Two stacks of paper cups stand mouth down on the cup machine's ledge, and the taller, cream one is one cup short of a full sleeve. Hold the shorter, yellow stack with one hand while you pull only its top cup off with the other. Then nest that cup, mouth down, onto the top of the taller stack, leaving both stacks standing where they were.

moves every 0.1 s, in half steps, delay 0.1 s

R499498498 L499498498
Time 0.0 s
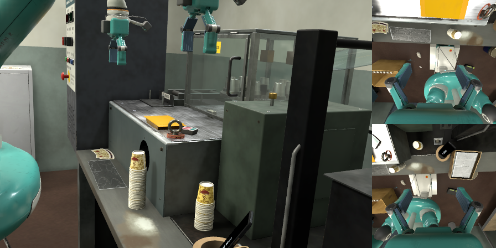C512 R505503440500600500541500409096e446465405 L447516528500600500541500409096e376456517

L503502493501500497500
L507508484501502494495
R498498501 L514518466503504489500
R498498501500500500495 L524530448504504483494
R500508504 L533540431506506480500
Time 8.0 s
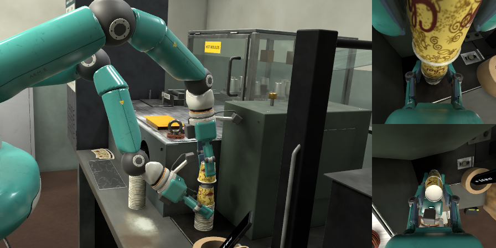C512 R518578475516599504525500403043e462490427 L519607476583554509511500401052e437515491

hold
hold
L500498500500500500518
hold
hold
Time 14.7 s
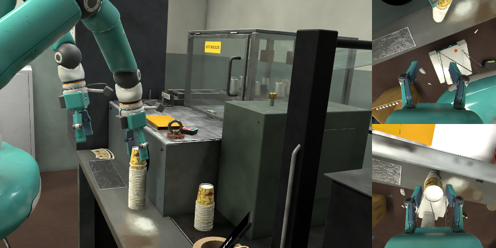C512 R468579502514598511563500422059e442478441 L428569506520598500502500400070e373456518

hold
hold
hold
R499486498
R496472498
R494454494
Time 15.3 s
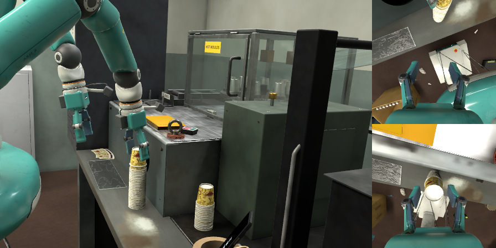C512 R468578502514598511563500422062e442477441 L428569506520598500502500400070e373456518

R491440489
R492430479
R494424466
R494422456
R496424451
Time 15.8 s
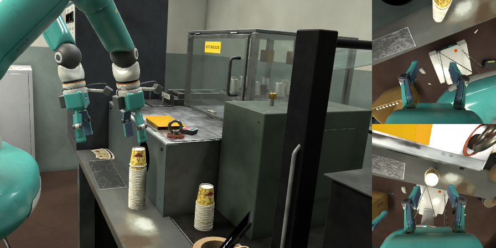C512 R466563498514598511563500422062e437468433 L428569506520598500502500400070e373456518

R497438457
R498458471
R499480487
hold
R500498500
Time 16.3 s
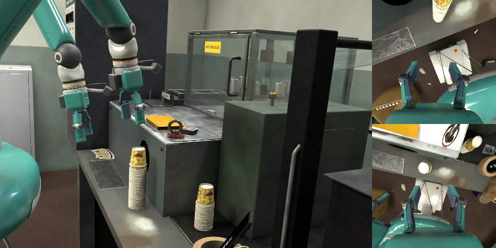C512 R466550489514598511563500422062e433461422 L428569506520598500502500400070e373456518

hold
hold
hold
hold
hold
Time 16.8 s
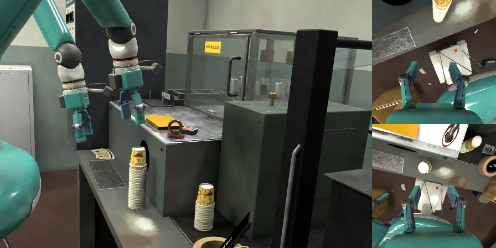C512 R466550489514598511563500422062e434461422 L428569506520598500502500400070e373456518

hold
hold
